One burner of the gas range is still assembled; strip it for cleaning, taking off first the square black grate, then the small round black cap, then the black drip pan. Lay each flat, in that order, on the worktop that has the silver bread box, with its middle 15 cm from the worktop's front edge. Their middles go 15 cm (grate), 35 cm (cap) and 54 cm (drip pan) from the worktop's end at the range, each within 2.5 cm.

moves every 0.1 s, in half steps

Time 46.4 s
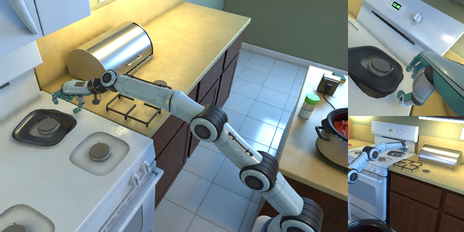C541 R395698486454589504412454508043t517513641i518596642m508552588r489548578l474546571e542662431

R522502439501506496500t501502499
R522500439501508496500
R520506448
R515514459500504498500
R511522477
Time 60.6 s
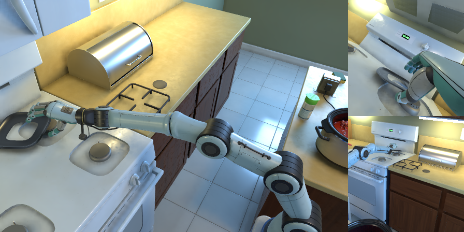C541 R381695451425566505434425505076t518508648i525603649m505601649r485600644l467602630e545663412

R490514500t500503500i500496500m500495500r500495500l500496500
R488510501t500504500i500495500m500495500r500496500l500496500
R485510499t500503500i500496500m500495500r500495500l500495500
R484510500t500504500i500495500m500495500r500496500l500496500
R484508500t500504500i500495500m500495500r500495500l500496500
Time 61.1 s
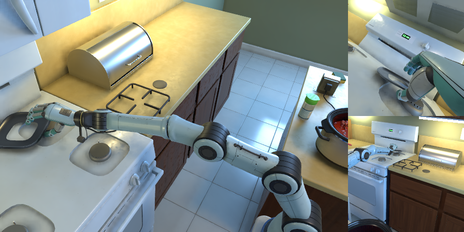C541 R379697451424565505435424505061t518516648i525596649m505593650r485593644l467595630e543667413

R484510502t500505500i500495500m500495500r500496500l500496500
R492510500t500504500i500495500m500495500r500495500l500496500
R500510500t500504500i500495500m500496500r500496500l500496500
R506510501t500504500i500494500m500496500r500495500l500496500
R506510501t500504500i500494500m500496500r500496500l500496500
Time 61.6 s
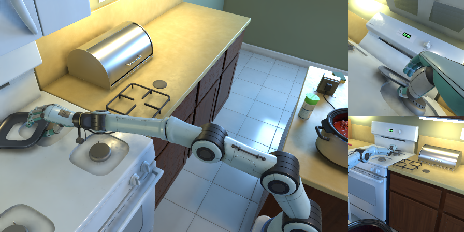C541 R378699451424565505435424505043t519525648i525587649m505586649r485586644l467589630e542669413

R506508501t500503500i500494500m500495500r500496500l500495500
R504506499t499503500i500494500m500496500r500496500l500496500
R504506499t499502501i500494500m500496500r500496500l500495500
R504508499t499503501i500495500m500496500r500496500l500496500e502496501
R506508501t500503500i500496500m500495500r500496500l500495500
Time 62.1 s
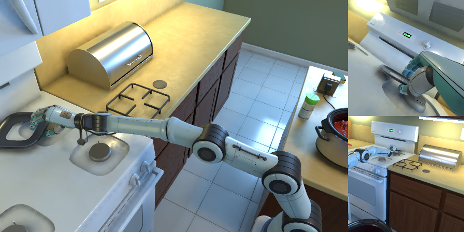C541 R379701451424565505435424505028t518532648i525578649m505579650r485580644l467582630e543670413

R506508501t500505500i500496500m500496500r500496500l500496500
R506508501t500504500i500496500m500496500r500496500l500496500
R504506499t499501500i500498499m500499499r500496500
R504504499t500505499i500495499m500497499r500498500
R504504499t500509498i500493499m500496499
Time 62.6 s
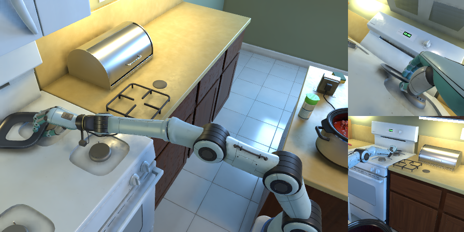C541 R380702451424565505435424505015t519540647i525572649m505574649r485574644l467577630e543669413

Rt500509497i500494498m500496499
Rt499496501i500503500m500501500
Rt499492502i500505501
Rt499491502m500501501l500499500
Rt500496501i500498501m500496501r500496500l500496500
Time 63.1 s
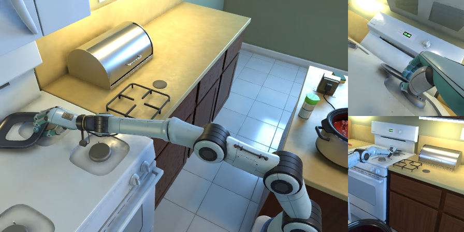C541 R380702451424565505436424505016t518539647i525573649m505573649r485574644l467576630e544669413

Ri500496501l500495500
Ri500495500m500495500r500496500l500495500
Ri500494500m500494500r500496500l501495500
Ri500493500m500495500r500496500l501495500
Ri500494500m500494500r500495500l500495500
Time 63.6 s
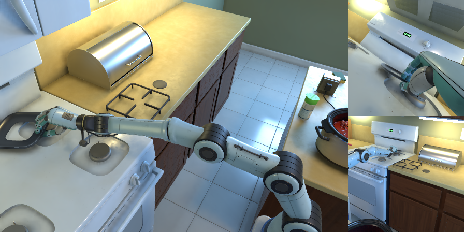C541 R380702451424565505435424505007t518540647i525564650m505564649r485567644l467568630e544669413

Rt500501500i500497499m500499499r500494500l500495500
Rt501511497i500494497m500497498r500495500
Rt502522493i499489495m500495497
Rt503529488i499485493m500492496r500495500l500496500
Rt503526489
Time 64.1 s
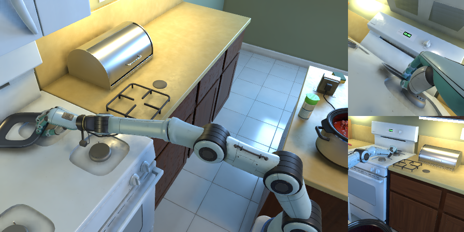C541 R380702451424565505436424505000t518546646i525560648m505562648r485561645l467562630e544669413

Ri499485493m501491496r501496498l500497500
Rm501491496r501495498
Rr501495498
R500502500500500500500t503526489r501496498
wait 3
R506480499499500504500
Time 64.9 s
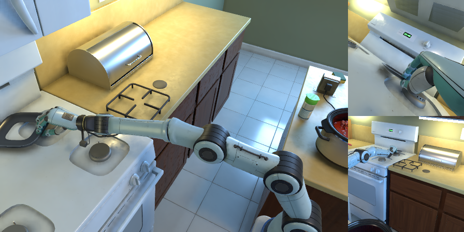C541 R380702451423564505436423504000t518546646i525560648m505561648r486560645l467560630e544670413

R514458499500500510500
R524434498500500516500
R533422498500500518500
R542412496500500518500
R549408497500500518500
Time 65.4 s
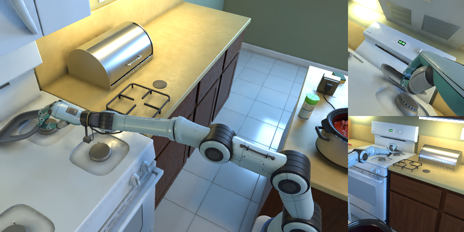C541 R385690451417556506444417504000t519547646i525561648m505559648r486559644l467560630e549668411

R546416495502500516500t502524490i499483493m500494497r500498499l501499500
R538434497501500512500e535470492
R522462499e521478495
Re510488498
R504494499500500502500
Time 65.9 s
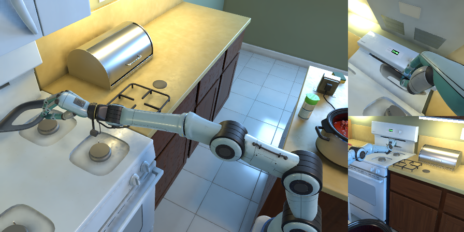C541 R391678450413550506451413504000t520546646i528561649m505559647r485559644l468560630e556662409

hold
hold
R500498500500500502500
Rt500525489i495483491l500498499
hold
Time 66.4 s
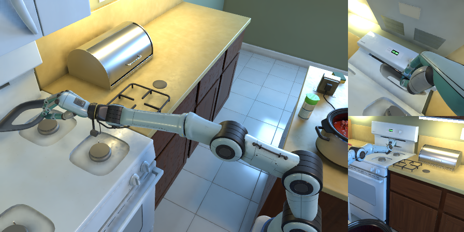C541 R391677450413549506451413503000t520546646i527561649m505559647r485559644l468560630e556662409

R511500504
R533500509
R563500516500502502500
R593496521500504502500
R615498524500506502500t500523490i499481492
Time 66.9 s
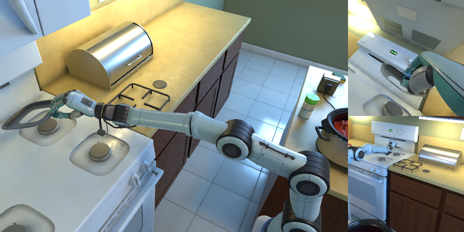C541 R400678453413548507452413504000t519547646i524561648m505559647r485558644l468558629e563659409

R628500529500508502500
R635502531500508502500
R637502533500508500500e604454477
R638502535500508500500
R636502537500508500500
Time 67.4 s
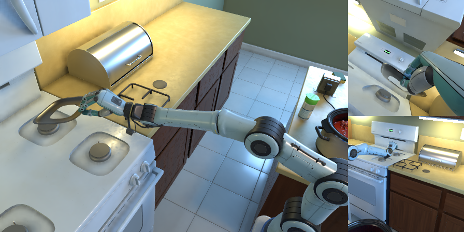C541 R427678459413547512453412506000t519547646i524561649m505559647r485558644l468558629e584651404

R635502542500508500500
R633502548500508500500
R629502558500506500500
R623504565500506500500
R619504574500508500500
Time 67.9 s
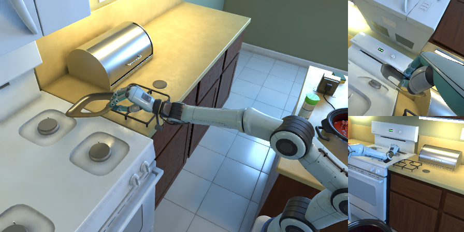C541 R454679470413547517454412509000t519547646i524561649m505559647r485558644l468558629e602646400

R612504582500508500500
R608504591500508500500
R600506599500508500500
R594506607500508500500t499523490i499481491m501496498r500499500l499500500
R587506613500508500500
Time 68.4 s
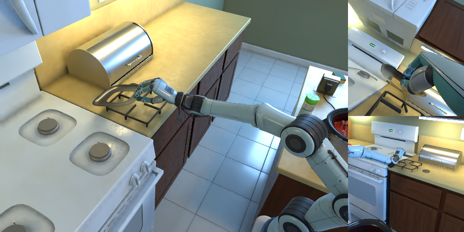C541 R476680489414547522454412512000t519547646i525561649m505559647r485558644l467559630e610644402

R581506616500506500500
R576506620500508500500
R572508621
R570506621500508502500r501497499l501499500
R572506621500508502500
